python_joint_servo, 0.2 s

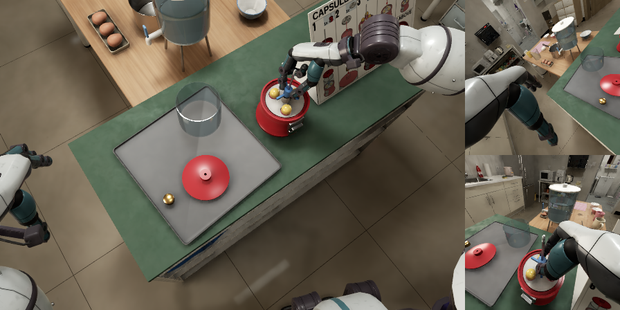R joints 118 32 -75 102 86 -58 44, 725 119 160, -27 38 -88, 82 57 -1, 6, tips 21 39 153, 24 76 155, 9 55 79. L joints 30 76 56 102 82 -106 0, 493 696 326, 0 0 -100, -100 0 0, 119, tips 21 14 152, 30 -130 154, 6 -130 154. Torso joints 331. Camera 271 401 962, 34 -10 -93, -21 -98 3
right.servo_j([2.055, 0.557, -1.301, 1.777, 1.497, -1.018, 0.768])
right.gripper.move(0.006)
right.move_thumb(0.021, 0.039, 0.153)
right.move_index(0.024, 0.076, 0.155)
right.move_middle(0.009, 0.055, 0.079)
left.servo_j([0.522, 1.333, 0.972, 1.772, 1.439, -1.843, 0.004])
left.gripper.move(0.119)
left.move_thumb(0.021, 0.014, 0.152)
left.move_index(0.030, -0.130, 0.154)
left.move_middle(0.006, -0.130, 0.154)
torso.move(0.331)

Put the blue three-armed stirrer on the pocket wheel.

right.servo_j([2.046, 0.558, -1.304, 1.779, 1.489, -1.013, 0.768])
right.gripper.move(0.000)
right.move_thumb(0.022, 0.048, 0.151)
right.move_index(0.024, 0.068, 0.152)
